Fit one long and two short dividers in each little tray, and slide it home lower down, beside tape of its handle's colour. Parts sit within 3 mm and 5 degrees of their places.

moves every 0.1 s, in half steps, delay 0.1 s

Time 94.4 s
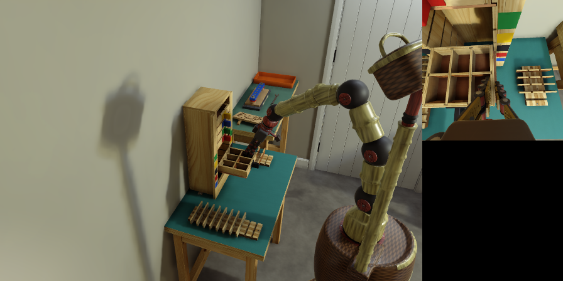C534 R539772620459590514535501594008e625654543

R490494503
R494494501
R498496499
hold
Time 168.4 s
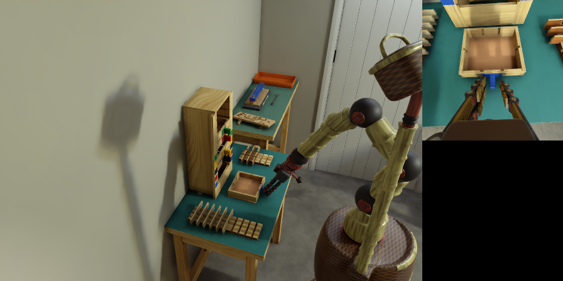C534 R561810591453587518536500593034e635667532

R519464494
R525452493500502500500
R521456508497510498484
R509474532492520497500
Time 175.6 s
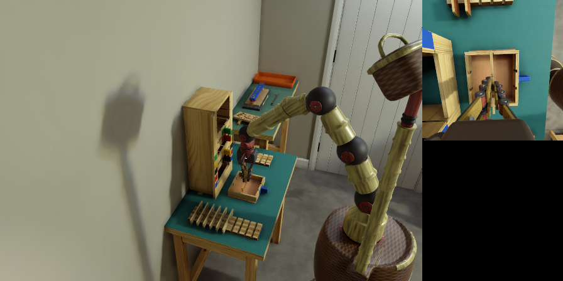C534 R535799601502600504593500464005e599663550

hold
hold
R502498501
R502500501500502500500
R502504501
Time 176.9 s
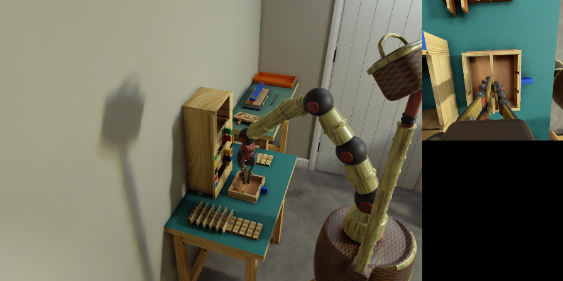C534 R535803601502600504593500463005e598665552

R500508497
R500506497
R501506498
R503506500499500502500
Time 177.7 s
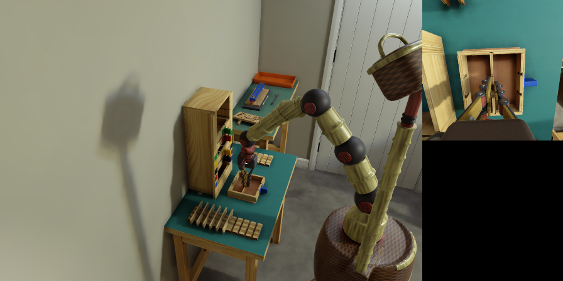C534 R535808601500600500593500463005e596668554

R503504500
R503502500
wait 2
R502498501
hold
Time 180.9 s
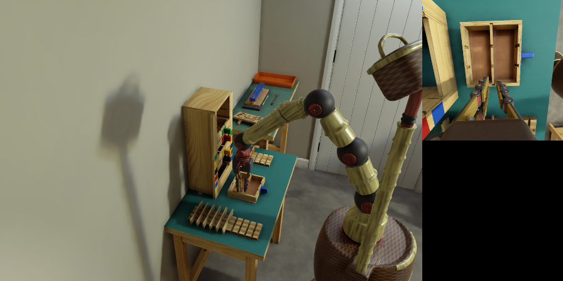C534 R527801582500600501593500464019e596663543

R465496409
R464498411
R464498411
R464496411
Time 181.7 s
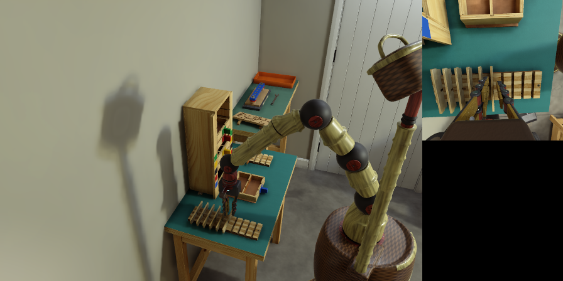C534 R510801543500600501593500464019e588664525

R484498461
R494498481
R500496493
hold
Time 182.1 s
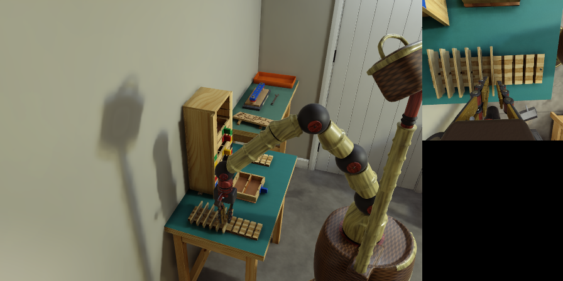C534 R506801533500600500593500464019e586665521

R503496500500500500500
hold
hold
R502504501
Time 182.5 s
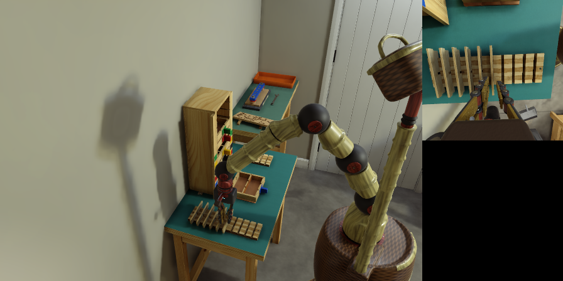C534 R506801532500600500593500464019e586665521

R503512502
R503522502
R502526501500500500481
R502522501
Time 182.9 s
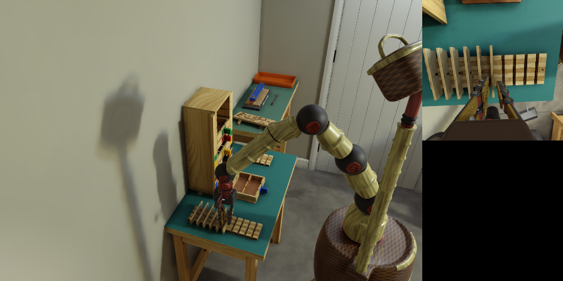C534 R506804533500600500593500464019e584666521

R503516500
hold
hold
R502496501
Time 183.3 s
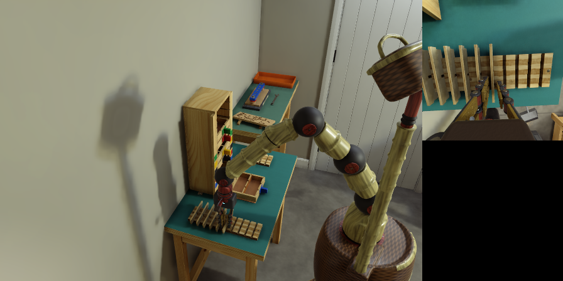C534 R506808533501600500593499464019e582668522

hold
hold
hold
hold
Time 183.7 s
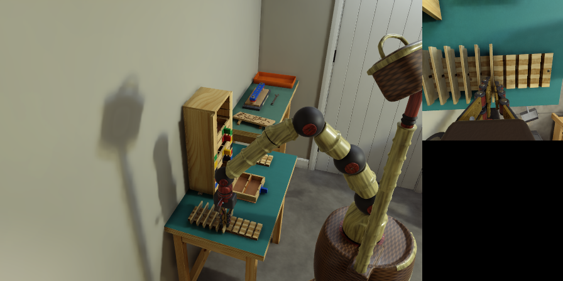C534 R506808533501600500593500464005e582668522

R503486500
R503470500
R503452502
R507446508500496500500
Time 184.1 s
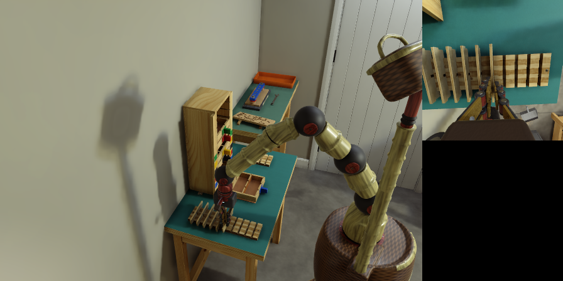C534 R506807533501600500593500464005e583667521

R513460522500484500500
R521482535500472500500
R525494543500468500500
R528496546500466500500
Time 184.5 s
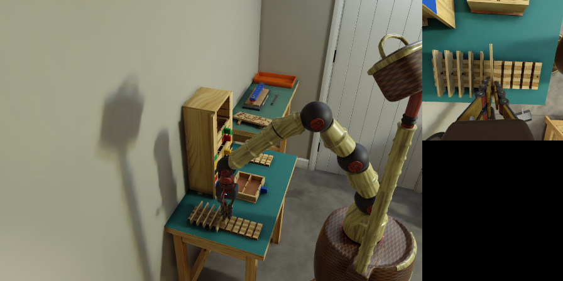C534 R508798537500600500597500475005e589663523

R530498547500464500500
R530498547500464500500
R528498546500466500500
R527498547500466500500
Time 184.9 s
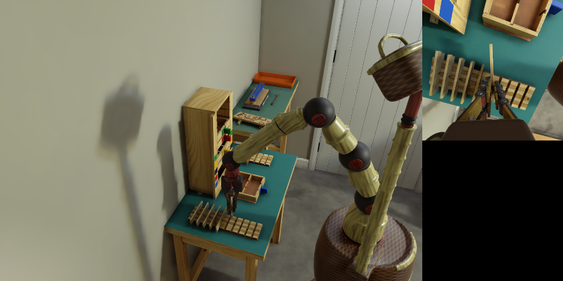C534 R514798547500600500600500501005e592662527

R527498547501464498500
R528496546501464498500
R530496547502464501500
R529498549502464501500
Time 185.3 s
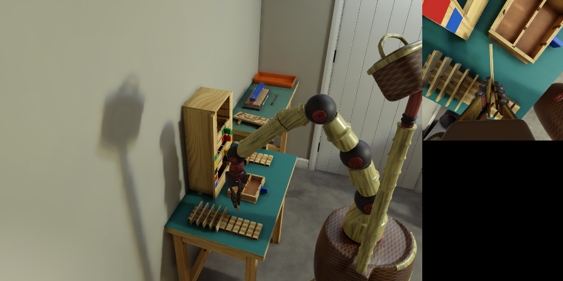C534 R520798558501600500596499528005e594661532

R528498546500466500500
R528498546500466500500
R528498546500464500500
R528498546500464500500
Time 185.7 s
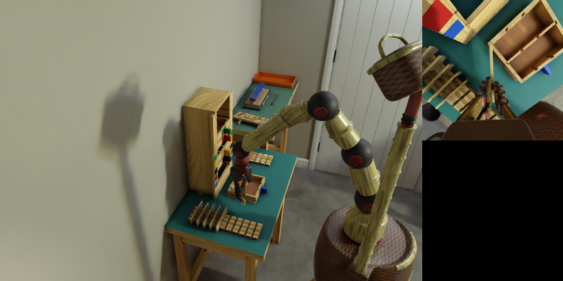C534 R525799568500600500585500552005e598661536

R529498549500466500500
R529498549500466500500
R527498547500464500500
R528498546503464500500
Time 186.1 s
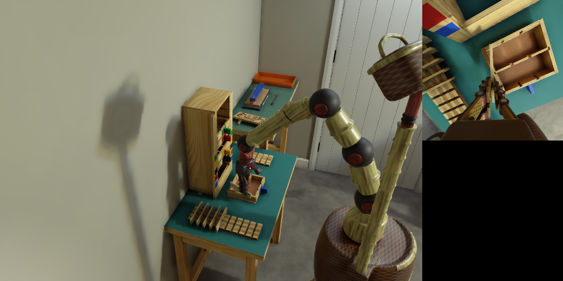C534 R531799579500600499568501573005e600661541

R528498546503464500500
R527498545500466500500
R521498538500472500500
R517498527500480500500
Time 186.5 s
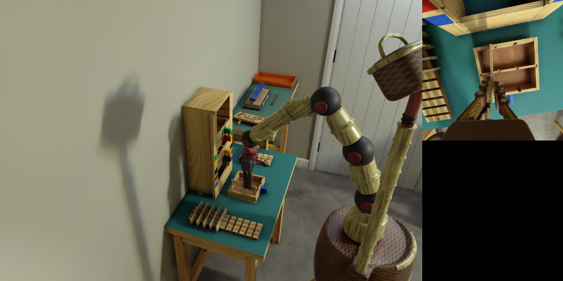C534 R537799589500600500546500589005e602661545

R510496513
R505496504
R503496500502498501500
hold
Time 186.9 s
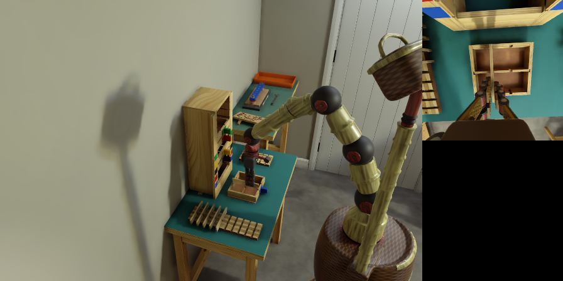C534 R539799593500600500538500593005e603661547

R503498500500500500500
hold
R502500501
R502502501
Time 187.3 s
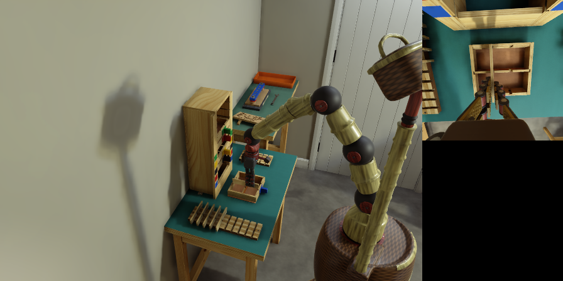C534 R539799593500600500537500593005e603661547

R503506502
R504508501
R503508500
R502508501
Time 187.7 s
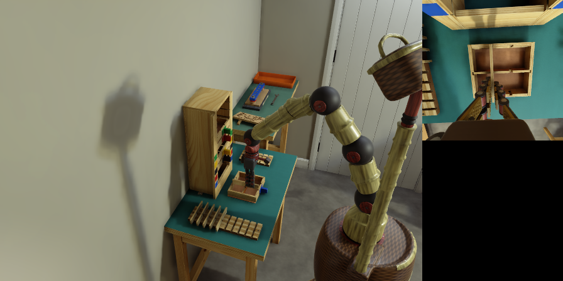C534 R539801593500600500537500593005e602662548

R502508501
R503508500
R503508500
R503510500
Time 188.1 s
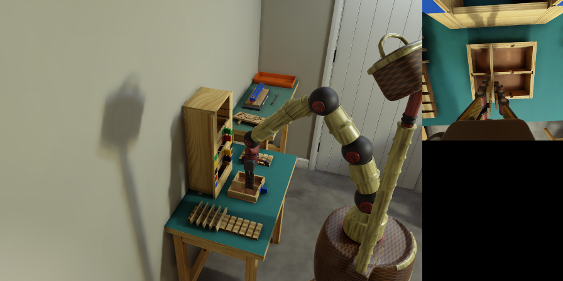C534 R539803593500600500537500593005e601663548

R503512500
R503512500
R503510500
R503510500
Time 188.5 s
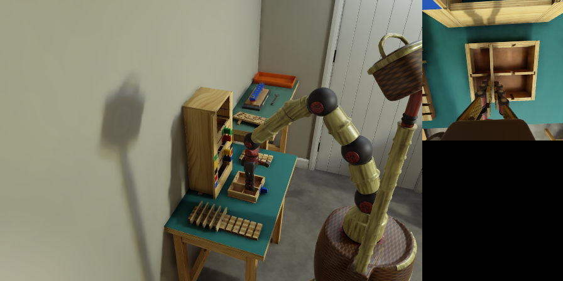C534 R539806593500600500537500593005e600664549

R503512500
R503512500
R503510500
R503510500
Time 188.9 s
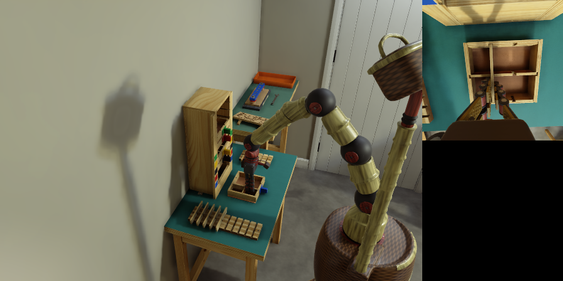C534 R539808593500600500537500593005e599665550

R503510500
R503510500
hold
hold
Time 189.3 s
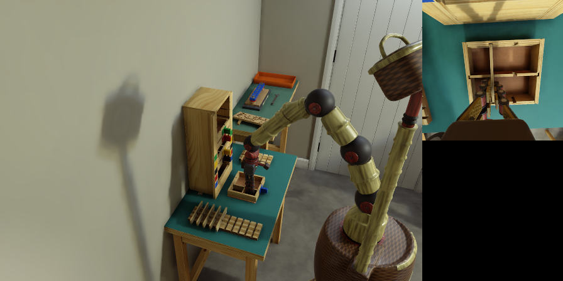C534 R539809593500600500537500593005e598666550

R502498501
hold
hold
hold
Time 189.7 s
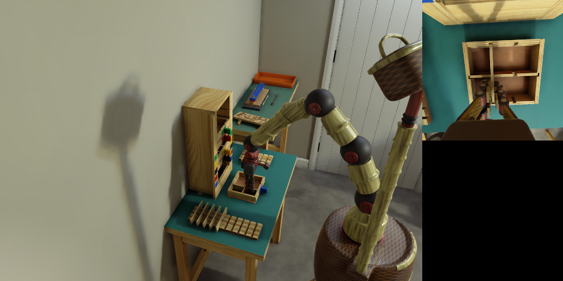C534 R539809593500600500537500593005e598666550

R503496500
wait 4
R503496500500500500513
hold
hold
hold
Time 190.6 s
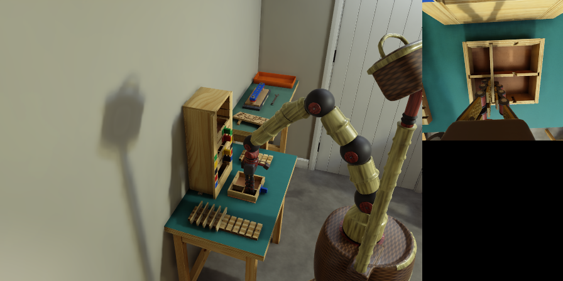C534 R539809593500600500537500593007e598665550

hold
hold
R502494501
R503490500
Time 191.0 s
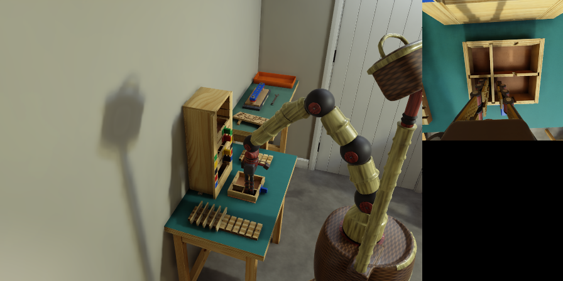C534 R539809593500600500537500593019e598665550

R503474500
R500454497500504500500
R492452487500512500500
R481470471500522500500
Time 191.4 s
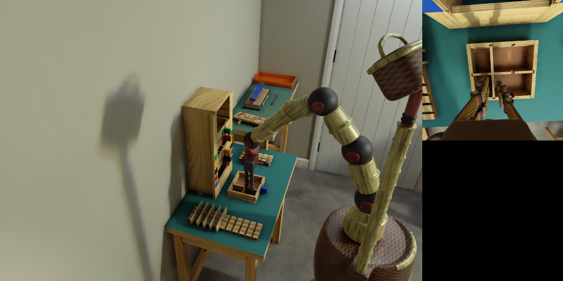C534 R538803592500600500539500592019e601663548

R474488461500530500500
R471496456500534500500
R470498456500534500500
R472498457499534502500
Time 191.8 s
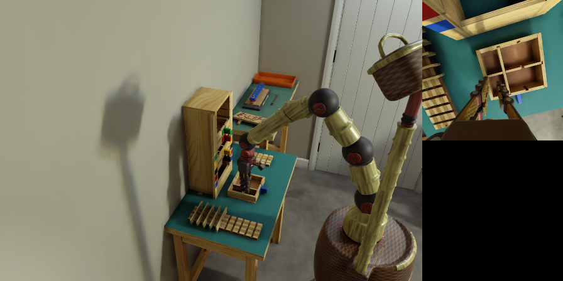C534 R532801584500600501559499581019e600662544

R472496457499536502500
R472496454499536502500
R472498454500536500500
R470498456500534500500
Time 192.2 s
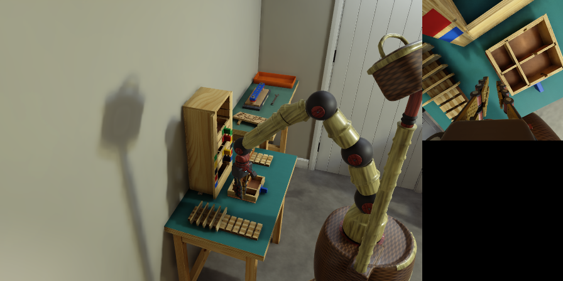C534 R525801574500600500579500562019e597662539

R470496456499534502500
R470494456499536502500
R472496457500536500500
R470498456500534500500
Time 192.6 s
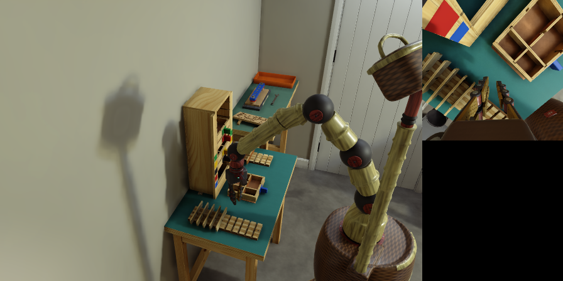C534 R518800564500600501592500538019e593663535

R470498456499534502500
R470496456499536502500
R472496457499536502500
R472496457499534502500
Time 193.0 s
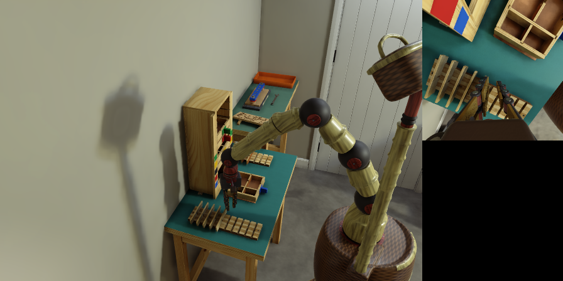C534 R511801554500600500599500512019e589665531

R470496456500534500500
R472498454500536500500
R470498456499536502500
R470496456499534502500
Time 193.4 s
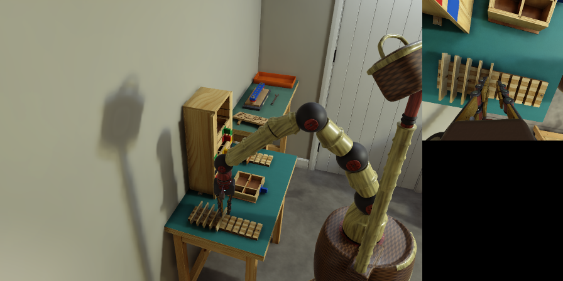C534 R504801544500600500599500485019e585667527

R476496462500530500500
R481496469500524500500
R489496482499516502500
R496496492
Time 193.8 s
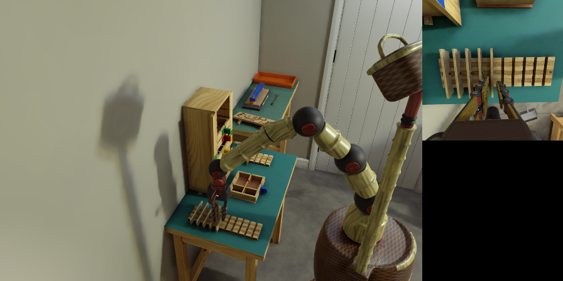C534 R499801536500600500594500465019e582669523

hold
hold
R504504501
R503512500
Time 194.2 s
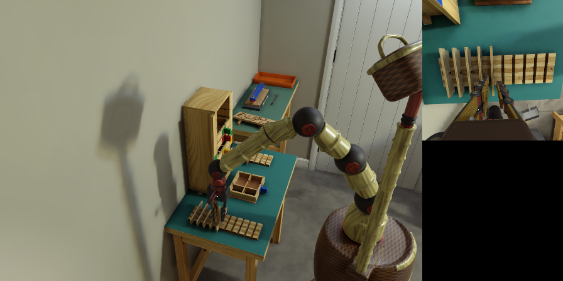C534 R498801536500600500593500464019e582669523

R503520500
R502524501500500500481
R504524501
R503516500
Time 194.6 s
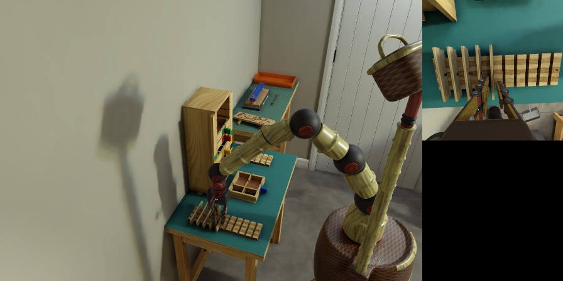C534 R499806536500600500593500464019e580671523

R503506500
hold
hold
R502482501
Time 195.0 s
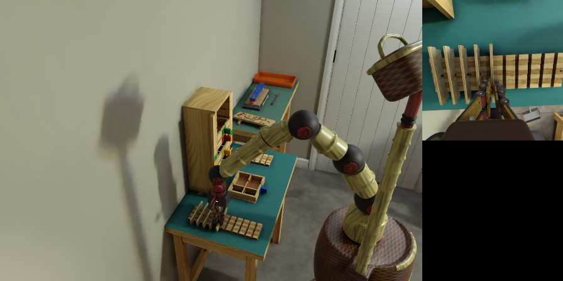C534 R499808536500600500593500464005e579672523

R502468501
R504452501
R512446504500496500500
R529460511500486500500
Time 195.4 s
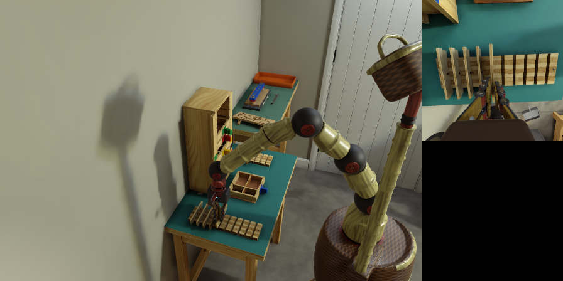C534 R499803536500600500593500464005e581670523

R550480520500476500500
R564494525500468500500
R569494528500464500500
R567496530501464498500
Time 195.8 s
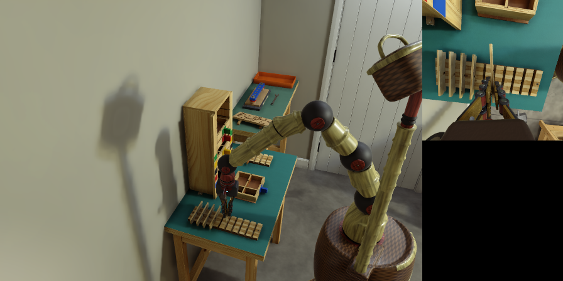C534 R510798540499600500599501483005e590664524

R566496532501464498500
R561498535498464499500
R556498542498464499500
R550498547501464498500
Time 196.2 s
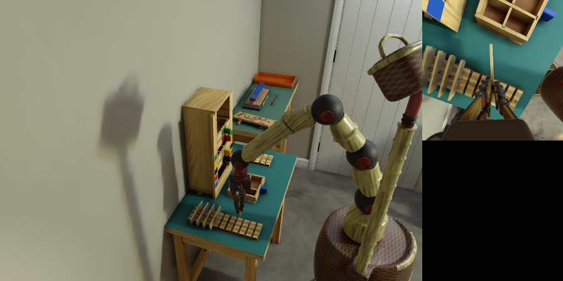C534 R523798548499600499599501511005e598659526

R545498550501464498500
R538498556500464500500
R531498563500464500500
R526498566503464500500
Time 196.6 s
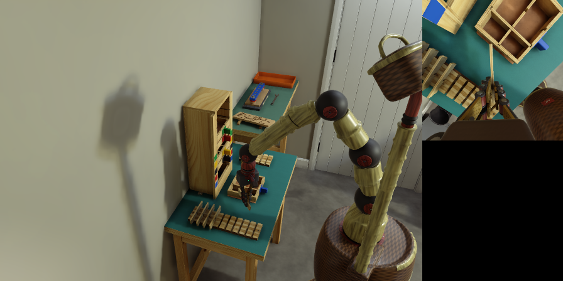C534 R532798560499600499593501538005e603658531

R522500568503464500500
R520500570500464500500
R519500571500464500500
R518498573502464501500
